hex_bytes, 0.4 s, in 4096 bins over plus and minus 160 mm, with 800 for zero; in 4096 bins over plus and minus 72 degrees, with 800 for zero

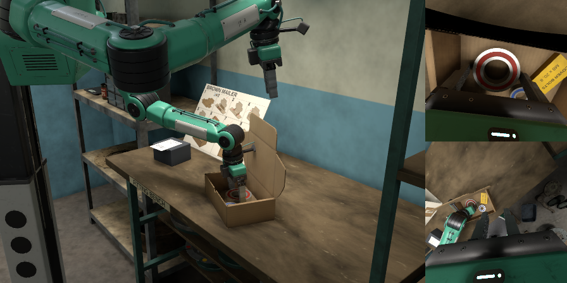R 145 234 996, 16 98 9, 7 8 -99, 30. L 74 645 1228, 11 99 3, 28 0 -96, 102. Base. Camera 669, -1 35 94, 100 1 0

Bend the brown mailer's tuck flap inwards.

80880082B8137FE7B4B908087F77A87E880B83E120800800800
